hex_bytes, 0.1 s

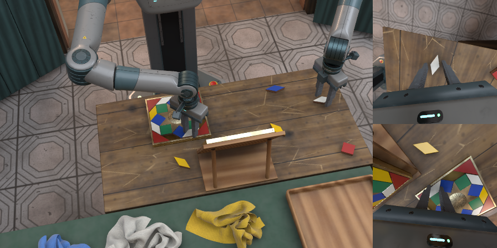R -58 1440 1019, 0 100 0, -82 0 57, 28. L 441 1450 1161, 0 100 0, 49 0 -87, 47. Base. Camera 1471, -4 81 59, 100 5 0

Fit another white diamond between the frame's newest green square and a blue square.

7FD804800800800800A647F98037FB800800800CF9800800800
